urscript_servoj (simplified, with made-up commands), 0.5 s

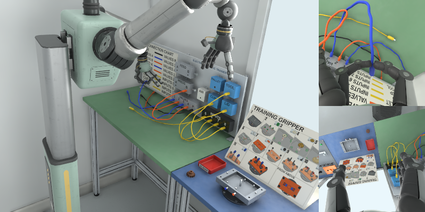R joints 151 44 -136 108 -80 38 51, 479 -311 1337, 0 0 -100, 0 100 0, 126, tips 0 -75 145, 23 74 147, 0 74 147, -23 74 147. L joints 96 64 -112 116 -68 -9 86, 470 324 1047, 12 -4 -99, -58 81 -10, 2, tips 0 13 128, 23 -103 128, 0 -8 130, -23 -103 129. Torso joints 913. Base. Camera -313 -1207 1707, 46 78 -42, 88 -48 6
right: servoj([2.6311, 0.7599, -2.3706, 1.8865, -1.4030, 0.6706, 0.8814])
right: rq_move(0)
right: set_thumb([0.000, -0.075, 0.145])
right: set_index([0.023, 0.074, 0.147])
right: set_middle([0.000, 0.074, 0.147])
right: set_ring([-0.023, 0.074, 0.147])
left: servoj([1.6833, 1.1209, -1.9548, 2.0290, -1.1864, -0.1535, 1.5003])
left: rq_move(250)
left: set_thumb([0.000, 0.013, 0.128])
left: set_index([0.023, -0.103, 0.128])
left: set_middle([0.000, -0.008, 0.130])
left: set_ring([-0.023, -0.103, 0.129])
set_torso([0.913])
set_base([0.000, 0.000, 0.0000])

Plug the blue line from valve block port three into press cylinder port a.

right: servoj([2.6332, 0.7621, -2.3698, 1.8901, -1.4036, 0.6707, 0.8832])
left: servoj([1.6797, 0.8323, -1.9538, 1.6893, -1.1159, 0.0088, 1.1022])
left: rq_move(255)
left: set_thumb([0.000, 0.006, 0.124])
left: set_middle([0.000, 0.005, 0.123])
left: set_ring([-0.023, -0.104, 0.129])
